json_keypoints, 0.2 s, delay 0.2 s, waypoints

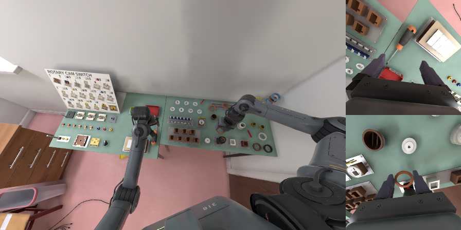R 311 -403 56, -8 4 -100, -53 -85 1, 50. L 461 46 126, 0 0 -100, 0 100 0, 94. Base. Camera 215 -19 820, 37 -13 -92, -33 -94 0
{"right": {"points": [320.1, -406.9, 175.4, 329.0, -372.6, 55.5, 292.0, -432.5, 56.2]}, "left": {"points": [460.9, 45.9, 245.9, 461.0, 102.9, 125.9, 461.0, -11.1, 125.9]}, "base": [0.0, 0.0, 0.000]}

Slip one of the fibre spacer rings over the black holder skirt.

{"right": {"points": [318.1, -406.3, 210.4, 325.0, -376.4, 90.5, 292.4, -427.4, 91.2]}, "left": {"points": [460.8, 45.7, 246.3, 460.8, 102.7, 126.3, 460.8, -11.3, 126.3]}, "base": [-0.1, -0.4, 0.000]}
